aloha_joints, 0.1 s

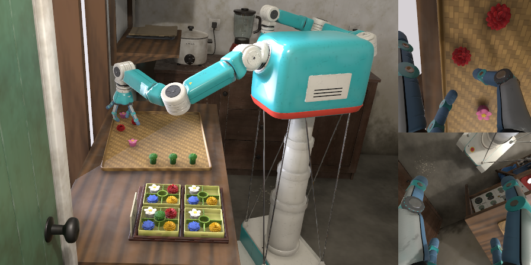R joints 91 19 -58 98 93 -105 7, 354 21 280, 0 0 -100, 0 100 0, 126, tips 0 -73 123, 72 0 123, 0 72 123, -72 0 123. L joints -12 61 31 83 -121 95 -82, 267 716 80, 9 5 -99, 54 -84 1, 37, tips 0 25 123, 93 0 111, 0 -25 123, -94 0 111. Torso joints 472. Base. Camera -1352 978 792, 84 -32 -43, -33 -94 5
[-0.208, 1.067, 0.536, 1.441, -2.104, 1.661, -1.433, 0.29, 0.000, 0.025, 0.123, 0.093, 0.000, 0.111, 0.000, -0.025, 0.123, -0.094, 0.000, 0.111, 1.581, 0.337, -1.004, 1.715, 1.615, -1.834, 0.118, 1.00, 0.000, -0.073, 0.123, 0.072, 0.000, 0.123, 0.000, 0.072, 0.123, -0.072, 0.000, 0.123, 0.472, 0.000, 0.000, 0.000]

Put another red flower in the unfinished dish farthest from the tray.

[-0.105, 1.099, 0.453, 1.348, -2.096, 1.633, -1.499, 0.29, 0.000, 0.025, 0.123, 0.096, 0.000, 0.109, 0.000, -0.025, 0.123, -0.097, 0.000, 0.108, 1.582, 0.336, -1.004, 1.714, 1.616, -1.835, 0.118, 1.00, 0.000, -0.073, 0.123, 0.072, 0.000, 0.123, 0.000, 0.072, 0.123, -0.072, 0.000, 0.123, 0.472, 0.000, 0.000, 0.000]
